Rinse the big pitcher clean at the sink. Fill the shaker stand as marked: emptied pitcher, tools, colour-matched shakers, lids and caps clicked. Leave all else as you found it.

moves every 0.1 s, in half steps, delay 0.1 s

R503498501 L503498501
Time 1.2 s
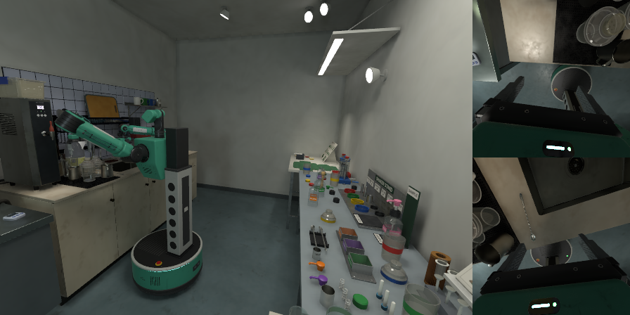C512 R244595731500600500539500592110e312553793 L231575610500600501540500592110e280517531

R503494501 L503494501
R503482501e497486499 L503482501e497482503
R502466499e497468499 L503466501e497466503
R504452499e497458499 L504452501e497454503
R504446501e499454498 L504444499e499452504
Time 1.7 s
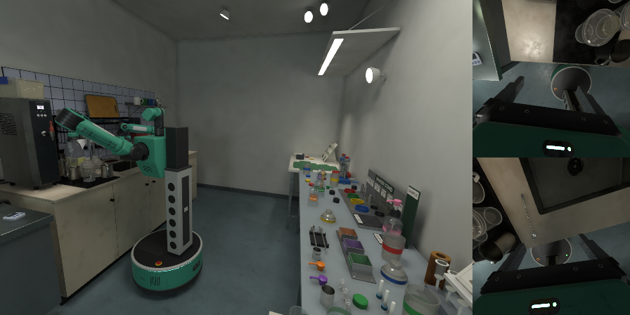C512 R244590731501600500539500592110e312550793 L230570610500600501540500592110e280514531

R503448501e499456498 L502448499e499454504
R503456501e497460499 L503456501e498456505
R503460501e497462499 L503460501e495458504
R503458501e498460501 L503456501e495456504
R503458501e498460501 L504456501e497456503
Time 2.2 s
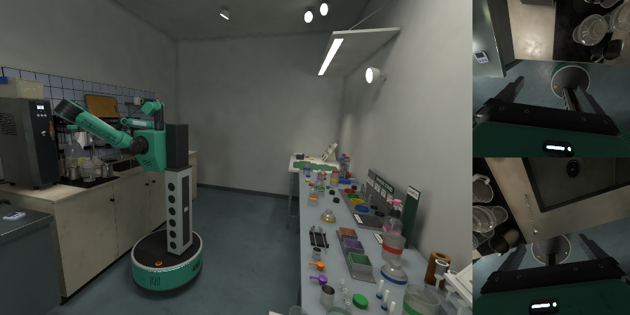C512 R244578731501600500539500592110e312538793 L230558610500600501540500592110e280502531

R503458501e497460499 L504458501e497456503
R503458501e497460499 L503460501e495458504
R503466501e498464501 L503466501e494460502
R503480501e498476501 L503478501e494470502
hold
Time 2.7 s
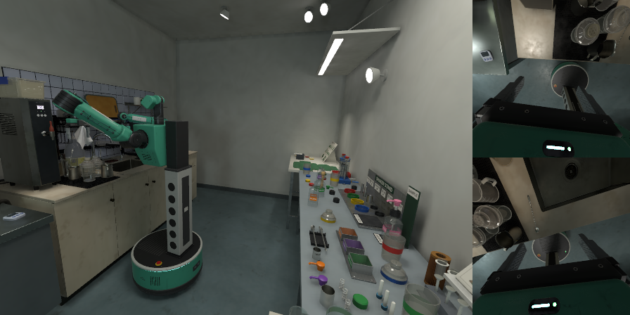C512 R244568731501600500539500592110e312527793 L231548610500600501540500592110e280492531

hold
hold
hold
hold
B501497502
B502490506
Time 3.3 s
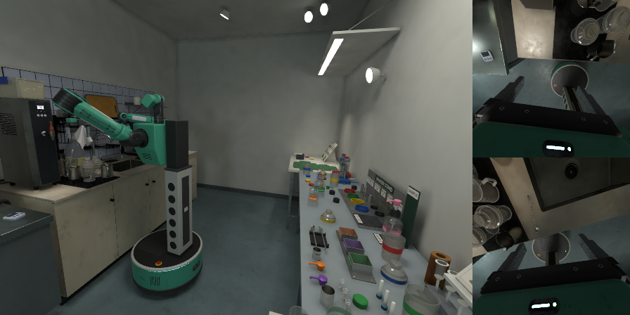C512 R244568731501600500539500592110e312526793 L231548610500600501540499592110e280490531

B505479512
B507469518
L505496509 B510459523
R504500505 B512451528
B514444532
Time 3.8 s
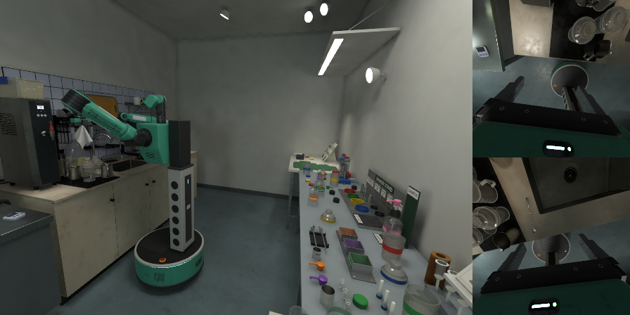C512 R242568737501600500535500594110e307526803 L235548616500600501535499594110e288490540

B515439535
B516435537
B517433539
B517432540
B517433539
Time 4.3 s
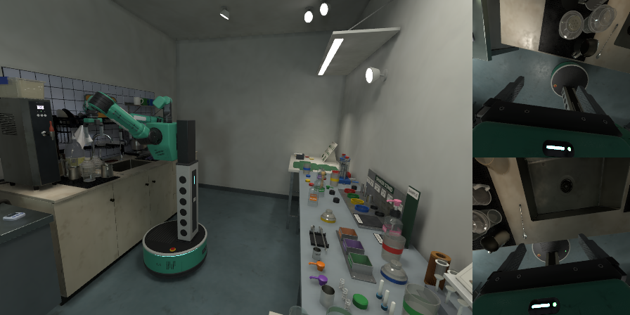C512 R236568753501600500522500598110e292526827 L245548632500600501523500597110e307490563

B516437536
B515442533
B513448530
B511455526
B509464521
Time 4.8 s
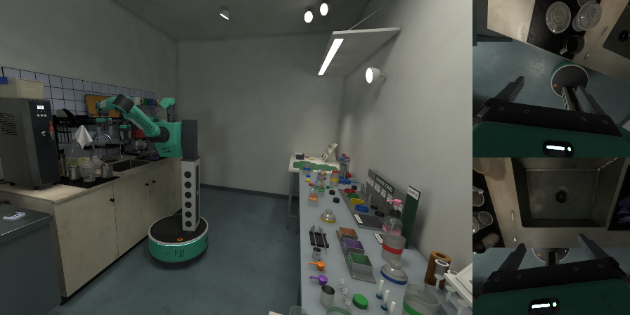C512 R228568769501600500509500600110e274526849 L252548651500600500510500600110e323490589

B506474515
L502500495 B503484509
hold
hold
hold
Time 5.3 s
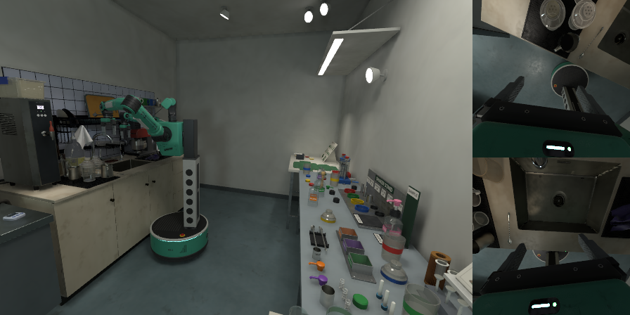C512 R225568775501600500504500600110e267526857 L255548658500600500505500600110e329490600

hold
hold
hold
hold
hold
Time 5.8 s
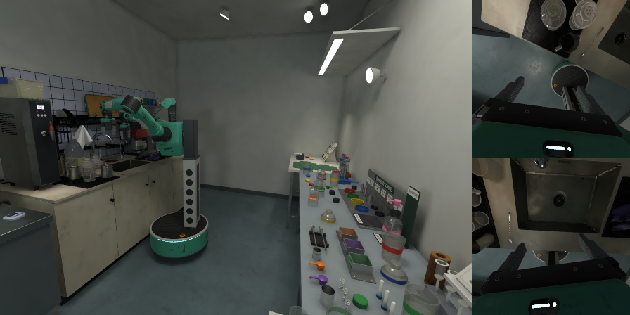C512 R225568775501600500505500600110e267526857 L255548657500600500505500600110e329490600

hold
hold
L504498499
L504498494
L507498489501498502500e508502497
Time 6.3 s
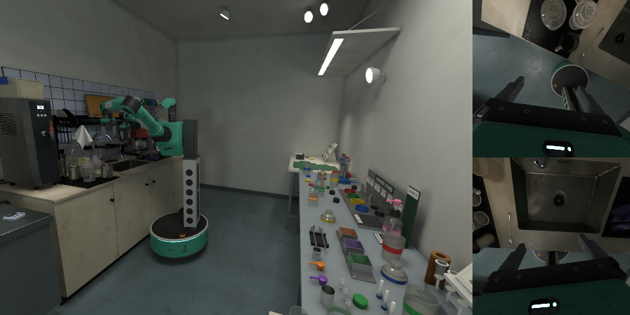C512 R225568775501600500505500600110e267526857 L255548656500600500505500600110e329490600

L507498485e515504495
L508496480501498504500e518508491
L510498475503498503500e521512488
L511500472503498503500e525514487
L512502470503498503500e527518486
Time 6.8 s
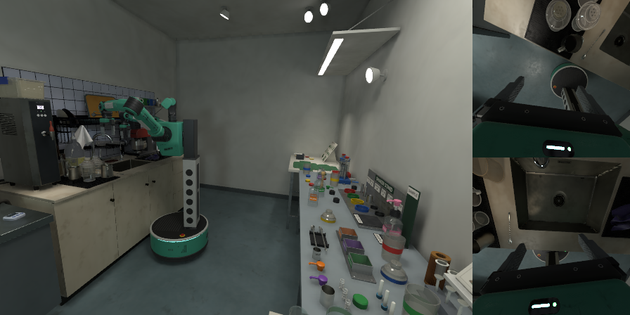C512 R225568774501600500505500600110e267526857 L256548651497600503503497600110e334493597

L514502467503498503500e529520485
L515504465504500505500e531524485
L516508467504500505500e532530482
L516510469506500504500e529534481
L516512469508502504500e527538482
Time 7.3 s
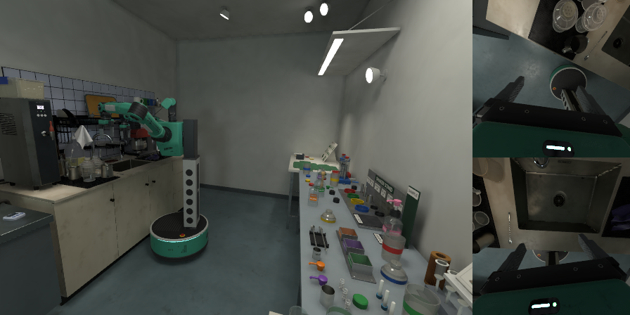C512 R225568774501600500505500600110e267526857 L259550642494600507503493600110e343500592

L515516471508504504500e527540482
L515522476508504504500
L512522481508504504500
L512526487508508505500e515554482
L510528492508510505500e508558482
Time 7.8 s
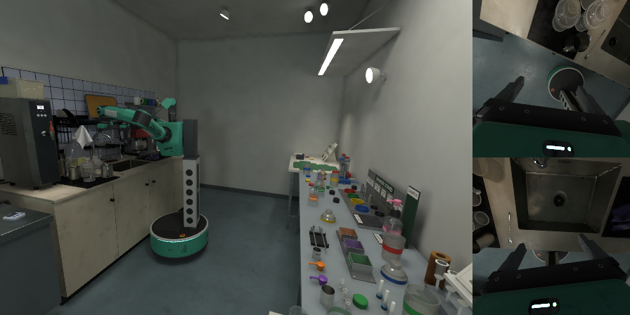C512 R225568774501600500505500600110e267526857 L262555635490598515507485599110e350512587

L506528498508512505500e500560483
L501528504508514504500e492560484
L500530511508516504500e486560486
L495530517506518504500e478562487
L494526524506520506500e471562489
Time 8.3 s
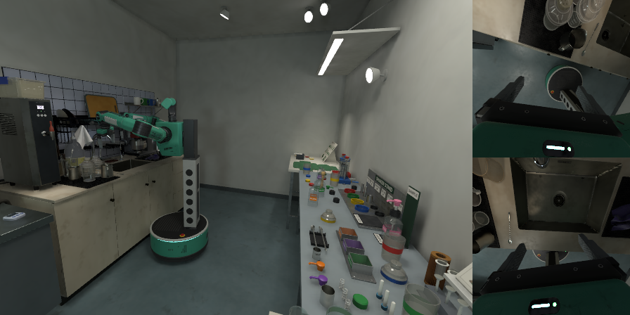C512 R225568774501600500505500600110e267526857 L262564635489596524520478596110e352527583

L491524527505520507500e467558491
L488522532505522507500e462548495
L488520536502524506500e456544495
L487516539500524506500e452538496
L485510540498524507500e451530501
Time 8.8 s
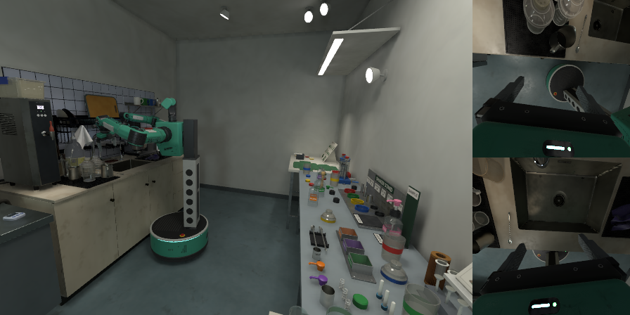C512 R225568774501600500505500600110e267526857 L259570642489595530540477589110e344541581

L487510539498524507500
L488508538496526506500
Re501500497 L488504538496526506500e451510505
L488500538494524506500e451504507
L488498536495522508500e453498506
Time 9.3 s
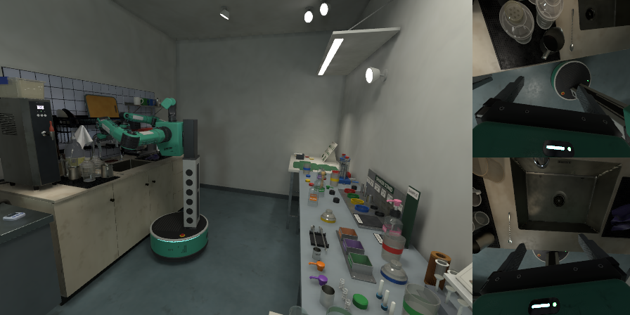C512 R225568774501600500505500600110e267526857 L255573652490595530559482578110e332546582

Re499500498 L489500534492522507500e454496508
L492498531491520505500e459494511
L492494526491518505500e463490509
L494496524491516505500e467488510
L495496521491516505500e471484508
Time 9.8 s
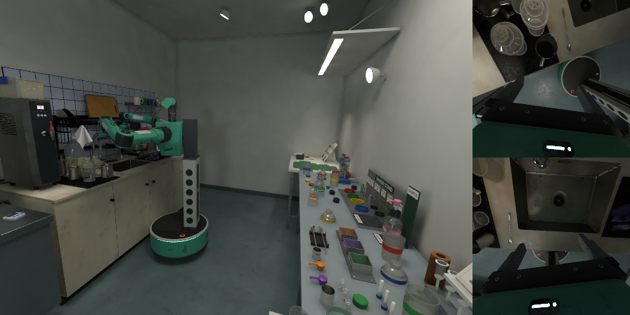C512 R225568774501600500505500600110e267526857 L251572660490597524574491567110e322545583

L496494518493514505500e475486507
L497492514493512505500e477484508
L498494511493510505500e479488508
L500496511494508502500e479492508
L499496509496506501500e485490505
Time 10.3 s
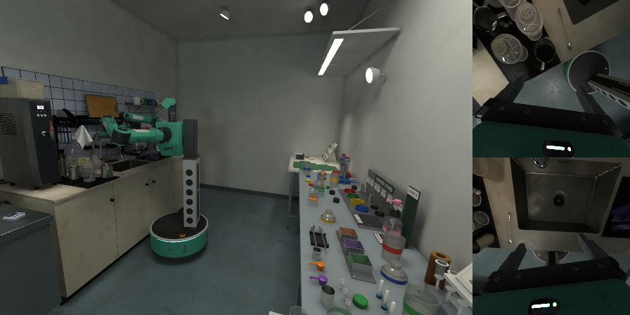C512 R225568774501600500505500600110e267526857 L250572663489598519581498558110e316541585

L500496506496504501500
hold
hold
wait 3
L504496505
hold
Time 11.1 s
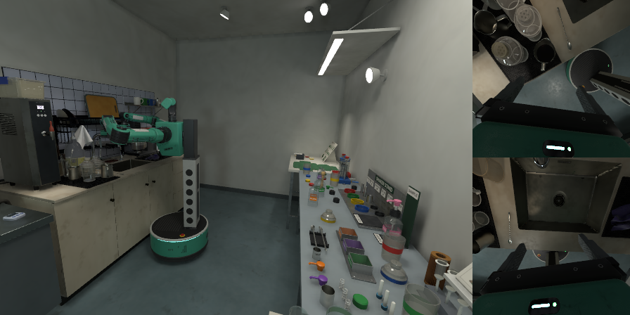C512 R225568774501600500505500600110e267526857 L250571664489598517583500556110e314539586

hold
hold
R498510513488524502460 L494544500500500500460
R492520526475550503460 L482590498501500502460
R490526536469562503460 L478614499498502501460
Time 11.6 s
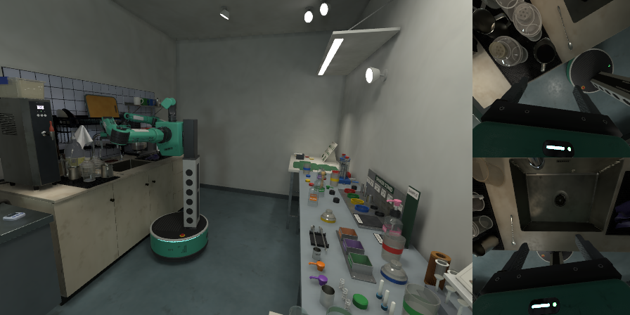C512 R224569776499600495516505599087e268527858 L249577664489598517583499556085e314540586

R489524534467562503460 L478606499498502501471
R490524531467562502500 L482590498
R489524529468562499500 L487570498e491510503
R489524529466560495500 L491550499e490506502
R490524531463558492500 L496532499e492502503
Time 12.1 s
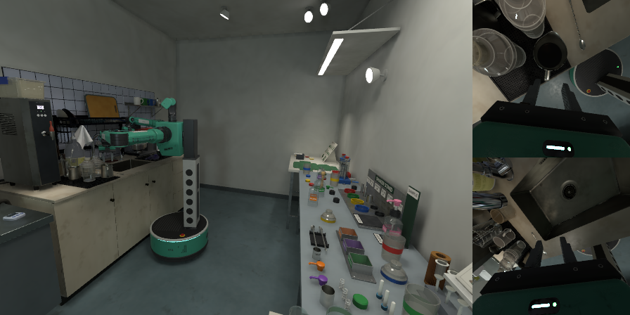C512 R221576784489595469565530569036e279537875 L243602663489598517583500556045e313545586

R490522531462556490500 L500516500
R490522531461554487500 L501504502
R490522531460552483500 L501500502
R488522532459552481500
R488520532458550479500e550528533
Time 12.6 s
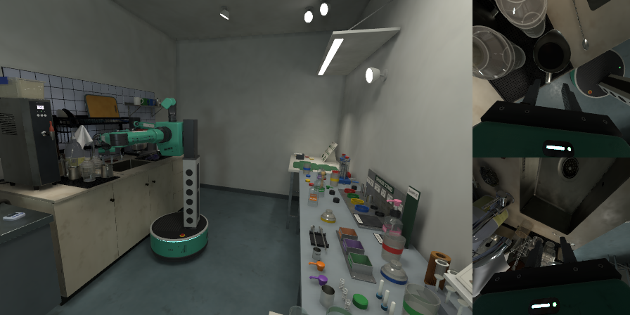C512 R217582791479582446592535517036e292547887 L242605664488598517583500556045e312546586

R491520533456548478500e549522529 L502498499
R492520531458544477500e545526524
R491520529459540476500e539526520
R492514524467532480500
R494510519476524485500
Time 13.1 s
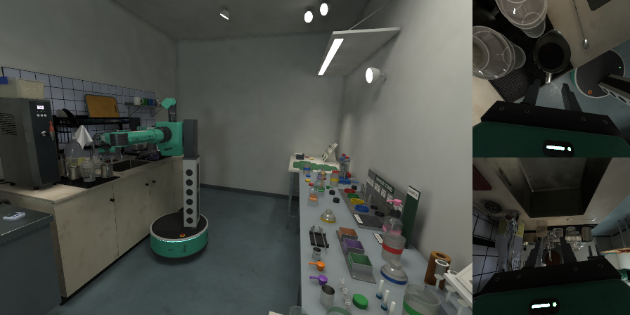C512 R214588799469564430594511468036e305554895 L242605663488598517583500556045e312546586

R498504511482516492500
R500504506490510495500
R501502504495504498500
R501498502497502499500
hold
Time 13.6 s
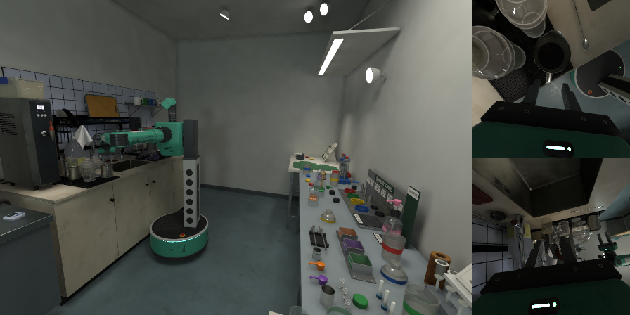C512 R213589802465558426590500457036e309556896 L242605663488598517583500556045e312546586

R502498499
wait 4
R504496499 L502498499
hold
R504498501
L502500499
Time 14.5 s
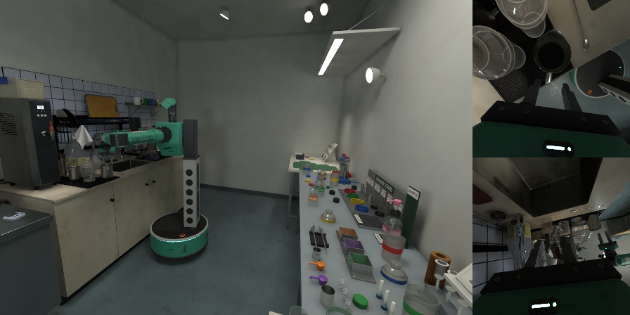C512 R214589802465557426590500457036e309556897 L242605663488598517583500556045e312546586

hold
L502504499
L496526499501502502500
L489552500501504502500
L492566501
L498566501
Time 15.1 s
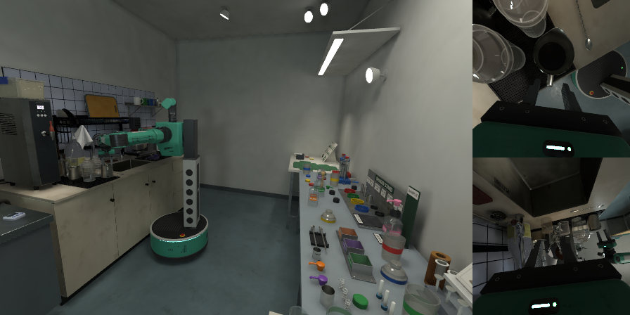C512 R214589802465557426590500457036e309556897 L241611663488598517584500555045e311548586

L503558501500500500500
L504548501
L504534499
L502522499
L502510499
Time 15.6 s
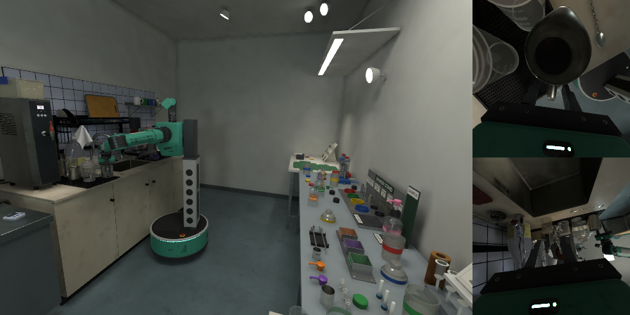C512 R214589802465557426590500457036e309556897 L240625663489598518584500554045e309551587

hold
hold
L503498501500500500460
L503500501500500500460
L501500502500500500460
L500498500500500500476
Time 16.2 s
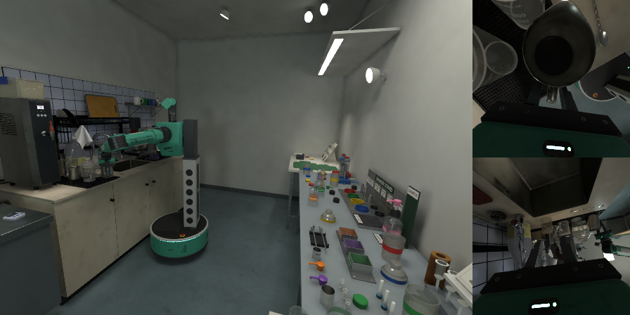C512 R214589802465557426590500457036e309556897 L240627663488598517584500554024e309552587

hold
hold
hold
hold
R461508487 L506462506e498486501
